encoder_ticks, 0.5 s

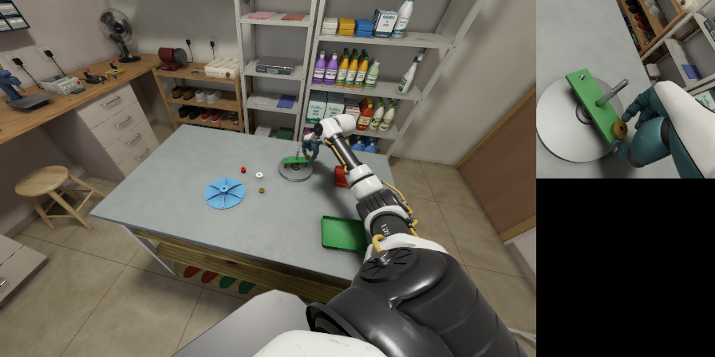R joints 27 49 76 51 -70 -10, 519 -560 921, -1 0 -100, 100 -2 -1, 17, tips 15 25 125, 15 69 126, 7 44 74, -10 40 66, -22 40 58. Torso joints 358. Base. Head -33 45. Camera 74 -50 1460, 57 -38 -73, -54 -84 1
2352,2605,2918,2626,1254,1935,17,15,25,125,15,69,126,7,44,74,-10,40,66,-22,40,58,358,0,0,2048,1673,2559

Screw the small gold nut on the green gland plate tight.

2517,2589,2699,2786,1125,1466,16,15,24,125,15,69,126,7,44,74,-10,40,66,-21,39,60,358,0,0,2048,1673,2559
